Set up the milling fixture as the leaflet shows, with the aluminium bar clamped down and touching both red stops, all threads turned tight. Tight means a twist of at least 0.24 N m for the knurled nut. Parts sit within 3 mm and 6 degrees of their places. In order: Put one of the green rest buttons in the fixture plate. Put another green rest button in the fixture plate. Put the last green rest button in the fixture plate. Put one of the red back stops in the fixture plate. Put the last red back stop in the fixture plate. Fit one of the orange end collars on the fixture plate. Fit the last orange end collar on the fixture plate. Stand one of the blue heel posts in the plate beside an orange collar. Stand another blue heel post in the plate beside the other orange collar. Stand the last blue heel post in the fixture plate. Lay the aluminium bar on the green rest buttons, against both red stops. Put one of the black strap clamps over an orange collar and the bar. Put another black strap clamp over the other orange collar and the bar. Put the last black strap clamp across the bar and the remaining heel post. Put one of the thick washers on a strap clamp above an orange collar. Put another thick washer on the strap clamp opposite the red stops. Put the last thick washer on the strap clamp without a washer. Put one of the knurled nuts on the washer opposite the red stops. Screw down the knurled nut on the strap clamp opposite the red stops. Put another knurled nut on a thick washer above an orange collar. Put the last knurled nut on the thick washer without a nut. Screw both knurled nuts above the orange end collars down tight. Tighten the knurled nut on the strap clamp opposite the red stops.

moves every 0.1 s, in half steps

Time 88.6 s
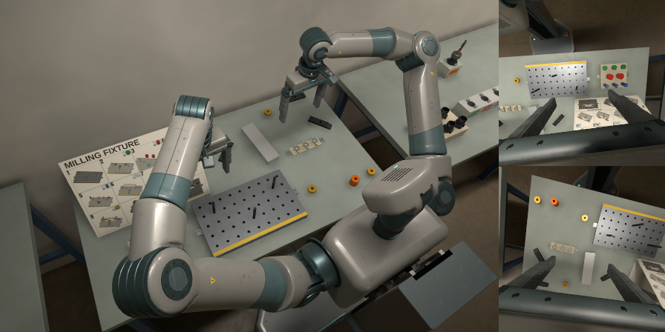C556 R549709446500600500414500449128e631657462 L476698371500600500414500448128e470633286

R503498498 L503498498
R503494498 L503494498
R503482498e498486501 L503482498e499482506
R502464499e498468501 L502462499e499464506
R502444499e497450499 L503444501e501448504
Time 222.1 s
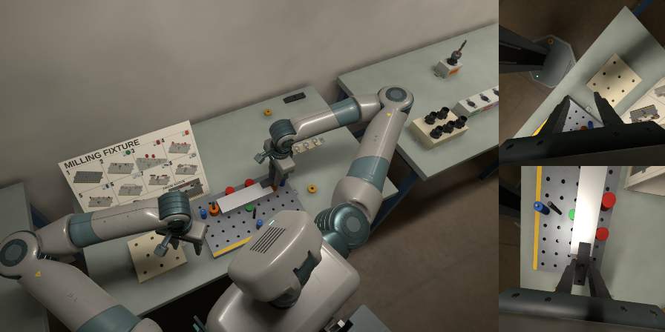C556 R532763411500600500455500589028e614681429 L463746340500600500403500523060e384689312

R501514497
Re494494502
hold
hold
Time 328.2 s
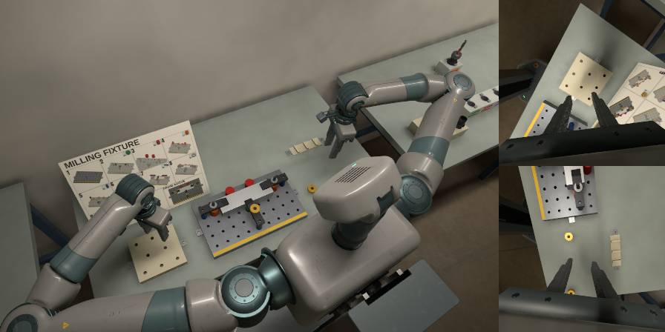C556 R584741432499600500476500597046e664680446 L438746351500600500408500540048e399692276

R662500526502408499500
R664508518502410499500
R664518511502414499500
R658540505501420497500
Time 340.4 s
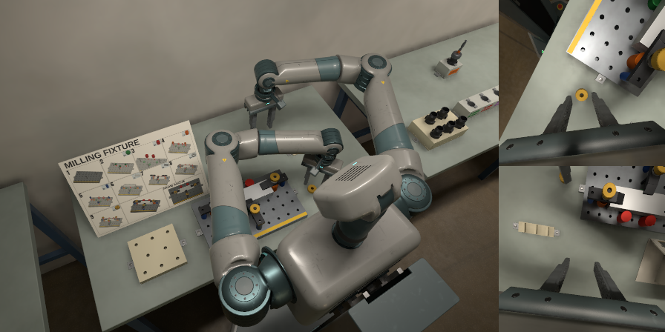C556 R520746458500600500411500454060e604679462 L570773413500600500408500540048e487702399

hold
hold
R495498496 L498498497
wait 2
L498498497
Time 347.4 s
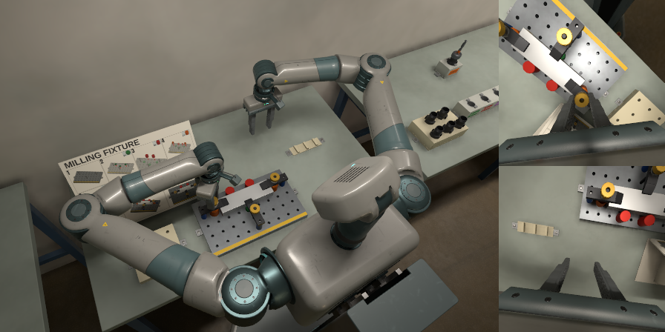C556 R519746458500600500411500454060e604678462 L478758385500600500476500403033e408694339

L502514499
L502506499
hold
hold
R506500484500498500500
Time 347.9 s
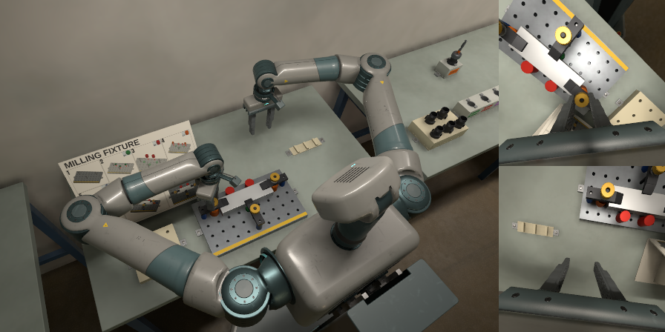C556 R519746458500600500411500454060e603678462 L478759385500600500476500403033e408695338

R510500464500492500496
R521500428500468500500
R530500398500438500491
R536500375498408501500e507498500
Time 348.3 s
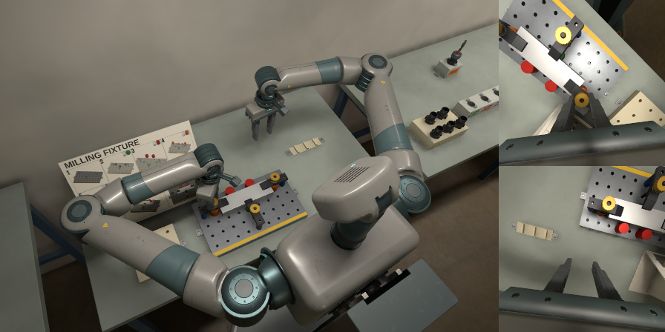C556 R521747449500600501419501442051e605678462 L478759385500600500476500403033e408695338

R540500365498388501500
R541500357497378499500
R543502356499380498500
R539504368499402498500
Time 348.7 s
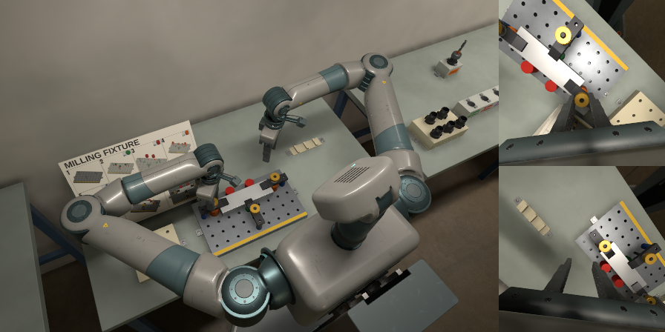C556 R527747427500600501469501405051e604678462 L478759385500600500476500403033e408695338

R534506388499428498497
R523512422497460499500
R515520454497480499500e483510499
R506518479
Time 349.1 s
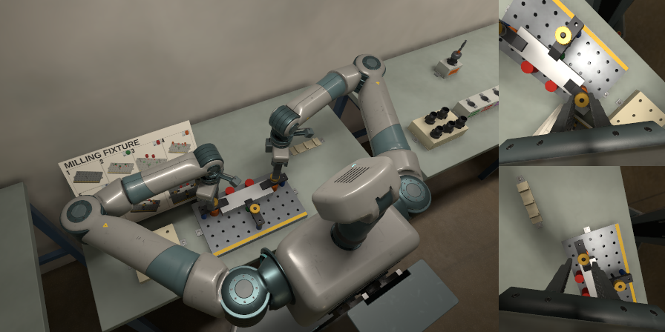C556 R531749412500600501501501400048e599680462 L478759385500600500476500403033e408695338

R504512492
R502506496
hold
hold
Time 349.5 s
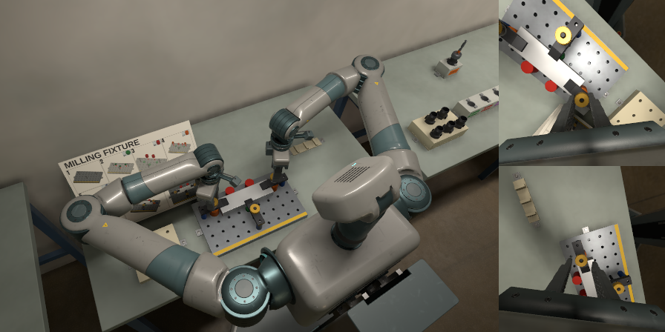C556 R532751411500600500501500400048e599680462 L478759385500600500476500403033e408695338

hold
hold
hold
R503498501
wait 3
R503510501
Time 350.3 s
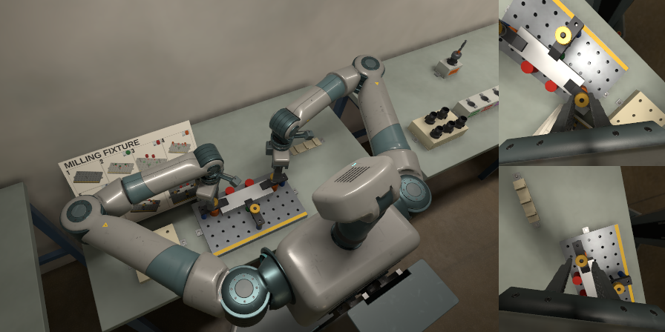C556 R532751411500600500501500400048e599680462 L478759385500600500476500403033e408695338

R503520501
R503534501
R503540501
R503538501
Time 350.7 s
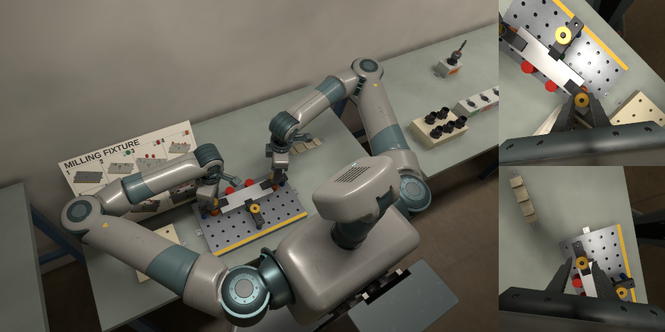C556 R532755411500600500501500400048e599684463 L478759385500600500476500403033e408695338

R502530499
R502518499
hold
hold
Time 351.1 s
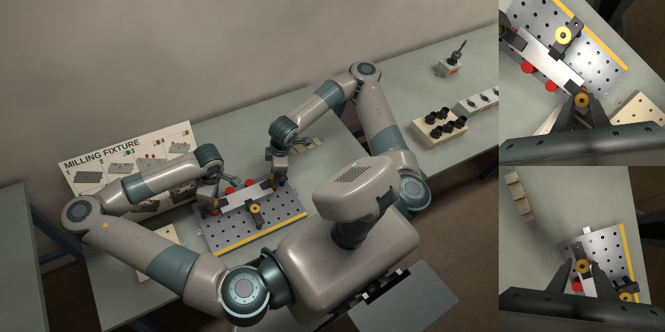C556 R532759412500600500501500400048e599687463 L478759385500600500476500403033e408695338

R502500499
R502500499500500500460
R502500499500500500460
R502498499500500500460
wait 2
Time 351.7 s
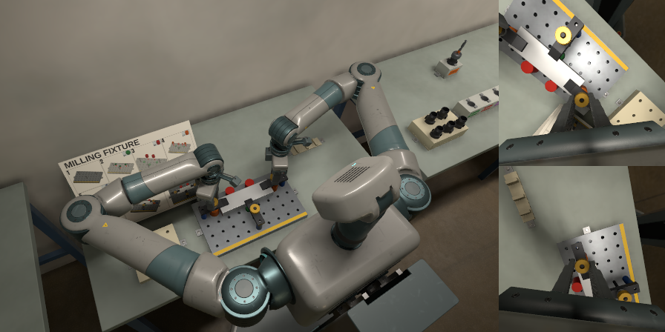C556 R532759411500600500501500400033e599687463 L478759385500600500476500403033e408695338

R502498499500500500466
hold
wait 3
R500500500500546500500 L502500499500546500500
R500500500502592499500e498496501 L502500499500594500500
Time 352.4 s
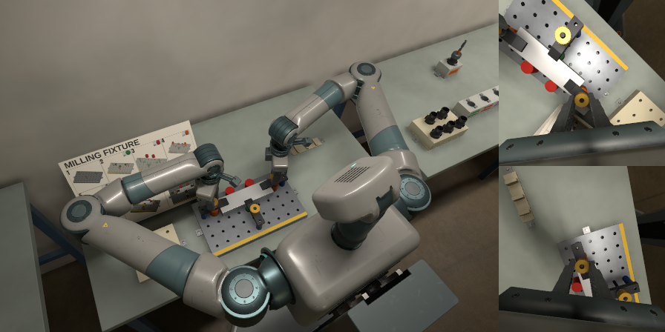C556 R532759411500600500497500400033e599687463 L478759385500600500472500404033e408695338

R502500499502630499500 L502500499500632500500
R502500499502644499500 L502500499500644500500e500496500
R502500499501648502500 L502500499500646500500
R502500499503648501500 L502500499500648500500
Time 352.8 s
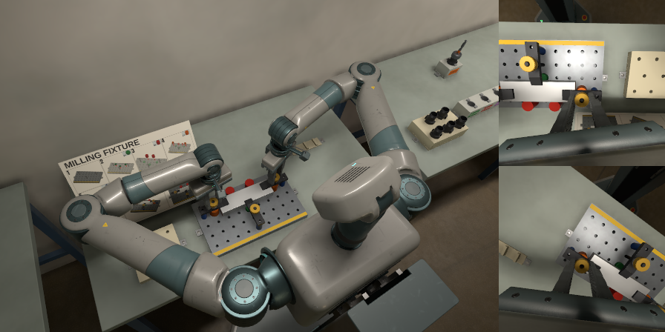C556 R532759411500600500429500429033e599687463 L478759385500600500413500450033e408694338

R502500499502648499500e501500502 L502500499500648500500
R502500499500648500500 L502500499500648500500
R502500499500648500500 L502500499500648500500
R502500499500648500500 L502500499500648500500e501498502
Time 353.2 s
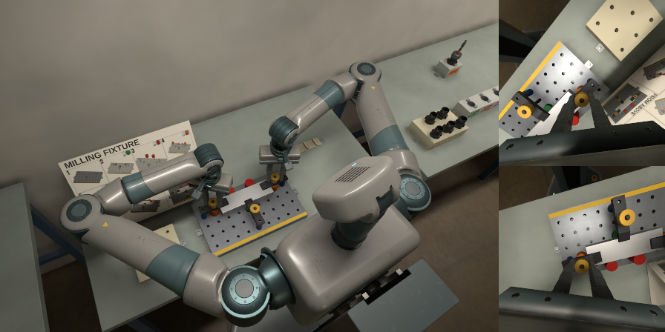C556 R532759412500600500400500505033e599687463 L479759385500600500405500531033e408694338

R502500499500648500500 L502500499500648500500
R502500499500650500500e503500501 L502500499500648500500
R502500499500650500500 L502500499500648500500e501498502
R502500499500648500500 L502500499500648500500
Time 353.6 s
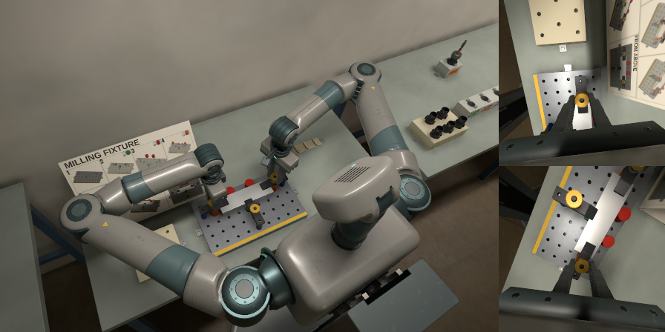C556 R532759412500600500437500577033e599687463 L479759385500600500459500591033e408694339

R502500499500648500500 L502500499500648500500
R502500499500648500500 L502500499500648500500
R502500499500648500500 L502500499500648500500e501494502
R502500499500648500500e496502498 L502500499500648500500
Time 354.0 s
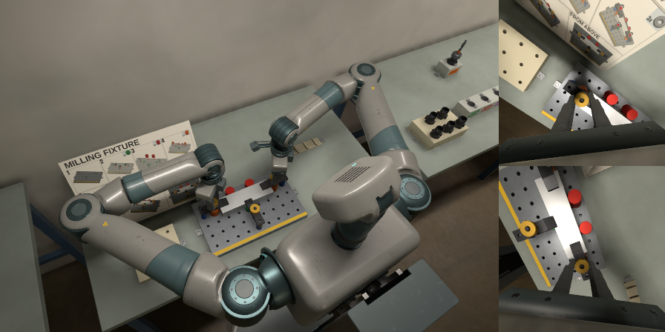C556 R532759411500600500515500599033e599688463 L479759385500600500540500592033e408693339

R502500499500648500500 L502500499500648500500
R502500499500648500500 L502500499500648500500
R502500499500648500500e500500500 L502500499500648500500
R502500499500648500500 L502500499500648500500
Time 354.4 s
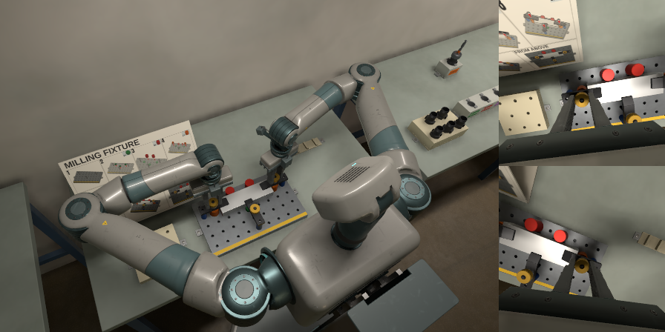C556 R532760411500600500583500556033e599688463 L479759385500600500595500532033e408692339

R502500499500648500500 L502500499500648500500
R502500499500640500510 L503500501500642500510
R502500499500602500508 L503500501500602500507
R502498499500550500500e500500500 L502498499500550500500
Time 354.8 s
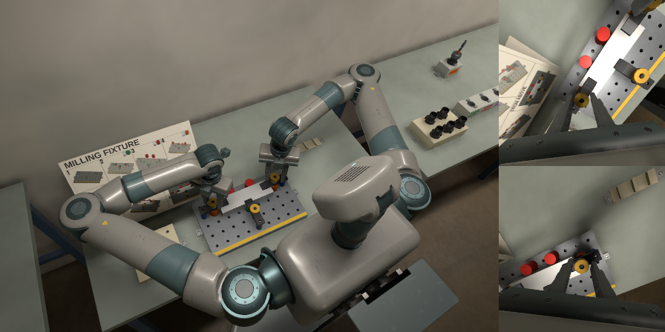C556 R532760411500600500599500488043e599688463 L479760385500600500593500463041e408692339

R502498499500478500500 L501498497500476500500
R502498499500418500500 L501498497500418500500
R501498497500378500500e500494500 L502498499500378500500
R502498499500362500500 L502498499500362500500e501500502
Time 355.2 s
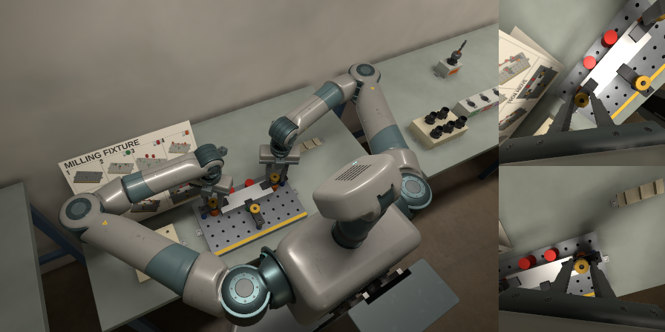C556 R532760412500600500600500510041e599688463 L479760385500600500599500483040e408693339

R502498499500356500500 L502498499500358500500
R502498499500356500500 L502498499500358500500
R501498497500356500500 L502498499500358500500
R501498497500356500500e497500499 L502498499500356500500
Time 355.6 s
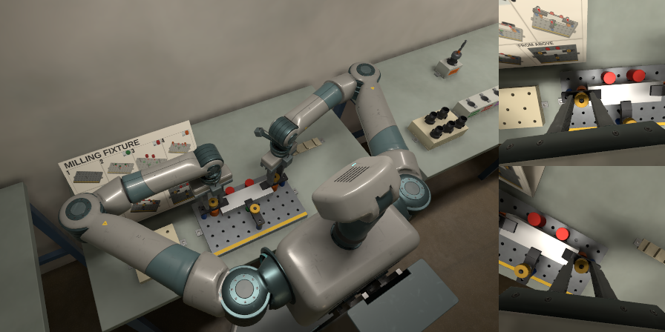C556 R532760412500600500562500579041e599688463 L479760385500600500581500559040e408693338

R501500497500356500500 L501498497500356500500
R502498499500356500500 L501498497500356500500
R502500499500356500500e503500501 L501500497500358500500
R502498499500356500500 L502500499498358501500
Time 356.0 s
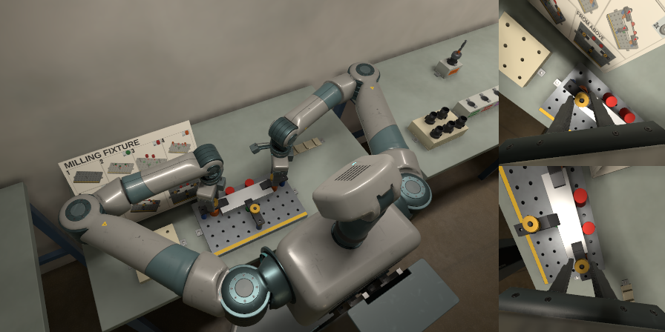C556 R532760412500600500485500599041e599688463 L479760385501600500513500599040e408693338

R502498499500356500500 L502498499498358501500e499500503
R502498499500356500500e503498501 L502498499498356501500
R502498499500356500500 L502498499500356500500
R502498499499356498500 L502498499500356500500
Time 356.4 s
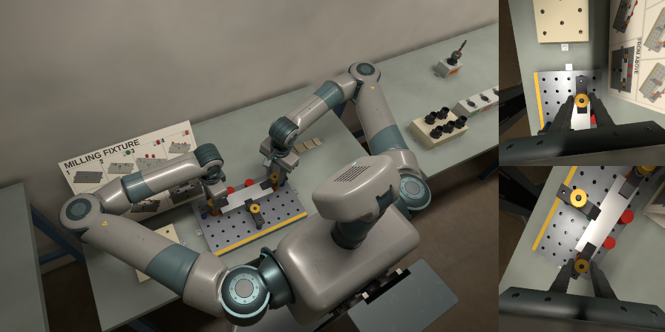C556 R532759412500600501418500557041e599687463 L478759385500600500437500578040e408693338

R501500497499356498500 L503500498500356500500
R501500497499356498500e500498500 L502498499500358500500
R501498497500356500500 L502498499500358500500e501504502
R502498499500356500500 L502498499500358500500
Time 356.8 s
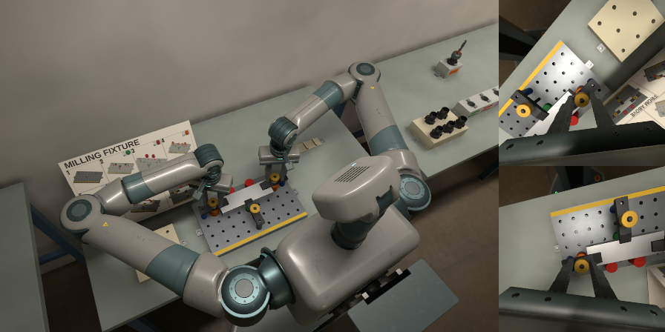C556 R532760412500600500402500480041e599687463 L479760385500600500400500509040e408694338

R502496499500356500500 L502496499500356500500
R502500499500358500500 L503498498500356500500
R502500499500358500500 L502500499500356500500
R502500499500356500500e503498501 L502498499500358500500
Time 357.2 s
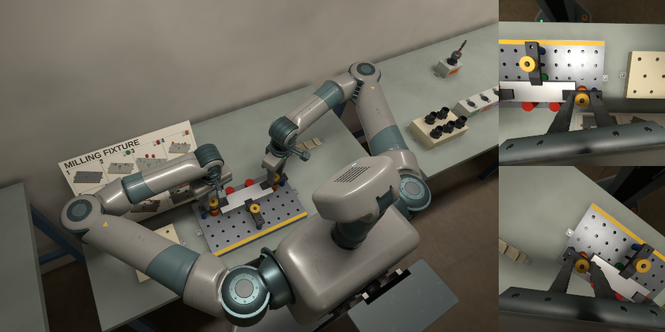C556 R532760412500600500446500416041e599687463 L479760385500600500425500434040e408694339

R502498499500356500500 L502500499500358500500
R502498499500364500500 L501498497500364500500
R502498499500402500500 L501498497500400500500e499496498
R502498499500444500500
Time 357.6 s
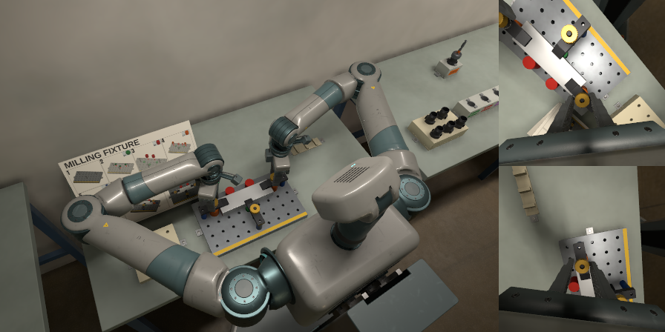C556 R532760412500600500519500402041e599687463 L479760385500600500490500400040e408695339

hold
R501498497500494500460 L502498499500496500460
hold
hold
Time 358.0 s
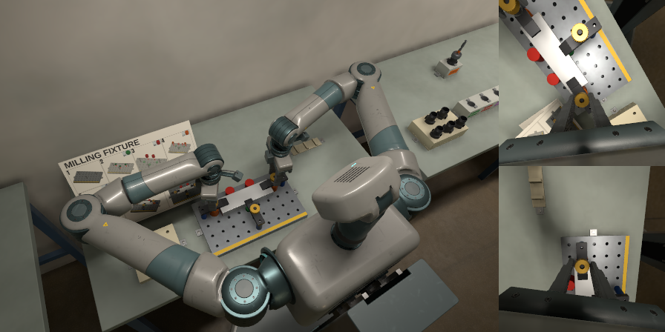C556 R532760412500600500528500404041e599687463 L478760385500600500499500400033e408694338

hold
hold
hold
R502500499500508500500 L502498499500506500500
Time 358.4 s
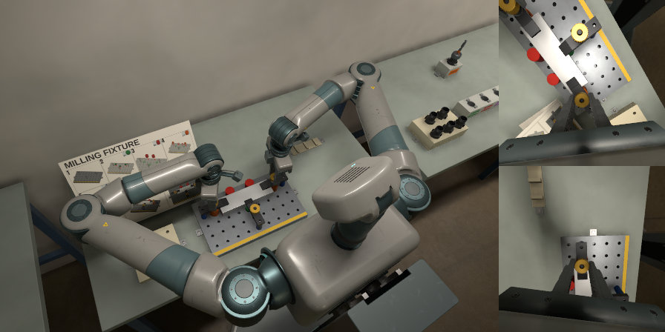C556 R532760411500600500528500404033e599687463 L478760385500600500499500400033e408694339

R502500499500546500500 L502498499500546500500
R502500499500590500500 L502498499500590500500
R502500499500626500500e503500501 L502498499500626500500
R502500499500640500500 L502498499500640500500
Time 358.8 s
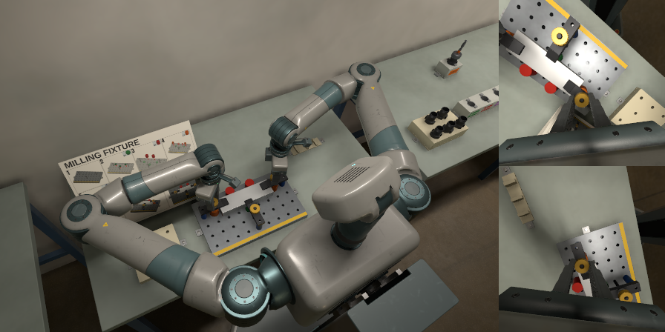C556 R532760411500600500490500401033e599687463 L478760385500600500462500408033e408694339

R502500499500644500500 L502498499500644500500
R502500499500646500500 L502498499500646500500
R502500499500646500500e500502500 L502498499500646500500e501494502
R502500499502646499500 L502498499500646500500
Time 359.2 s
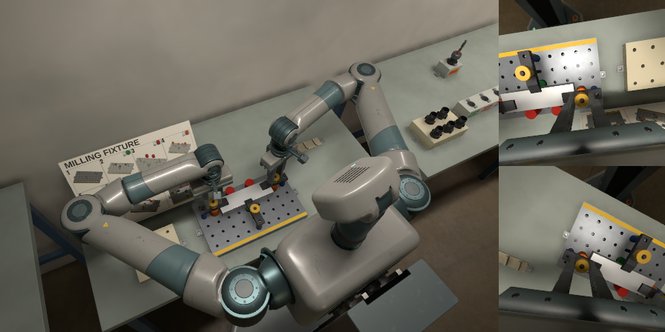C556 R532760412500600500427500432033e599687463 L478760385500600500411500455033e408694339

R502500499500646500500 L502498499500646500500
R502500499500646500500e500502500 L502498499500646500500
R502500499500646500500 L502498499500646500500
R502500499500646500500 L502500499500646500500
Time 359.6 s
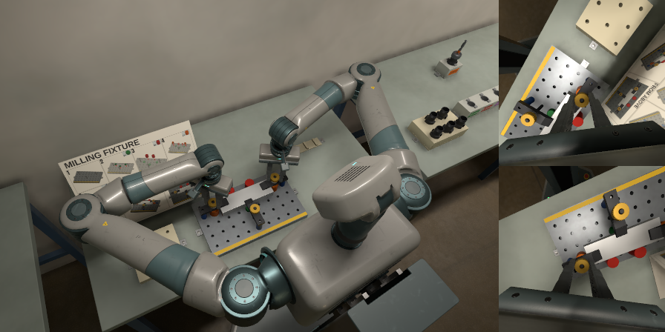C556 R532760412500600500401500517033e599687463 L478760385500600500410500545033e408693338

R502500499500646500500e503502501 L502500499500646500500
R502500499500646500500 L502498499500646500500
R502500499500646500500 L502498499500646500500e500500500
R502500499500648500500 L502498499500646500500
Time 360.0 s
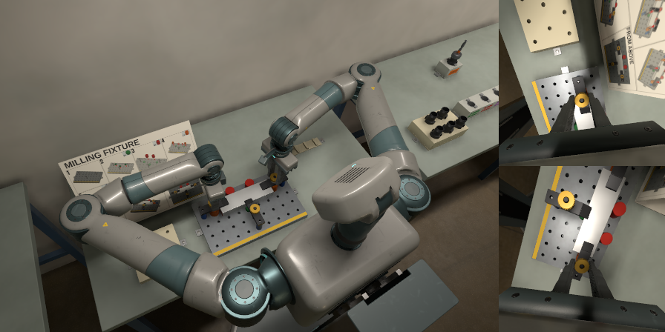C556 R532760412500600500445500584033e599687463 L478760385500600500472500596033e408694338

R502500499500648500500 L502500499500646500500
R502500499500646500500e496504498 L502500499500646500500
R502500499500646500500 L502498499500646500500
R500500500500646500500 L502498499500646500500
